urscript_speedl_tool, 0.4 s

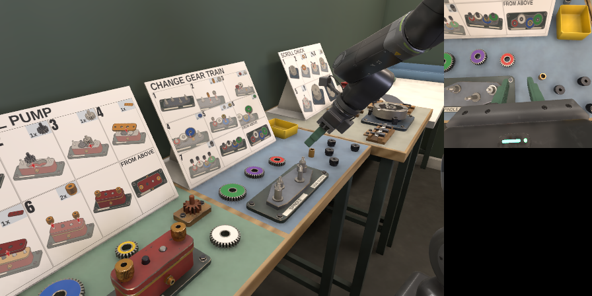R 257 351 815, -45 83 34, 60 0 80, 38. Camera 442, 0 42 91, 100 1 0

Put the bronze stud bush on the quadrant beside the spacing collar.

speedl(in_tool([0.025, 0.154, 0.052, -0.03, -0.01, 0.08]), a=5)
rq_move(167)
